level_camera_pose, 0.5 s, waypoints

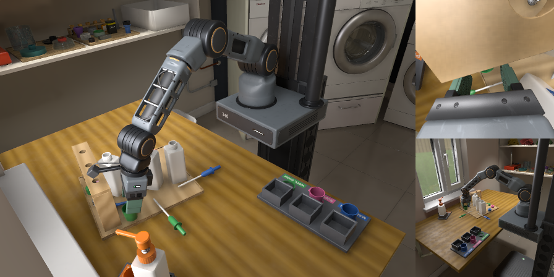R -242 576 581, -24 97 -10, -38 0 93, 57. Base. Camera 647, -3 55 84, 100 5 0
R439644395476597490462500593057 B500500500

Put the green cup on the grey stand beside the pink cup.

R439650395476597490462500593051
